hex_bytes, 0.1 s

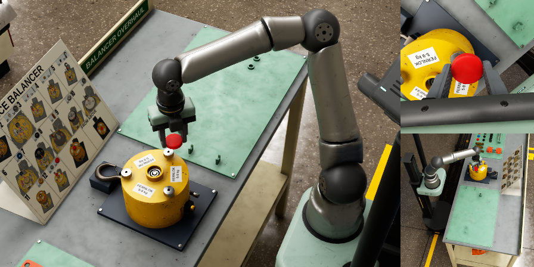R -84 1124 1000, 1 100 0, 95 -1 32, 44. Camera 2236, -1 74 67, 100 1 0

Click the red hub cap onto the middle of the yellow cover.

7477007F0800800800B04
